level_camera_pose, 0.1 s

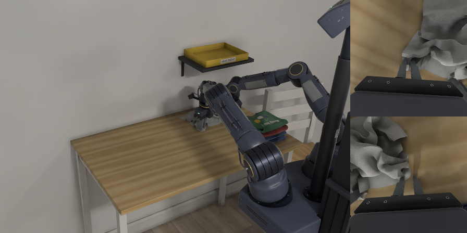R 285 971 1815, -11 97 21, 93 2 37, 22. L 152 971 1731, -9 99 8, 63 0 78, 11. Base. Camera 985, 1 47 88, 100 -2 0
R571743704489597521593502537022 L538743683491599508563500578011 B500500500

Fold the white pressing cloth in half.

R571743704489597521593503537022 L538744683491599508563500578005
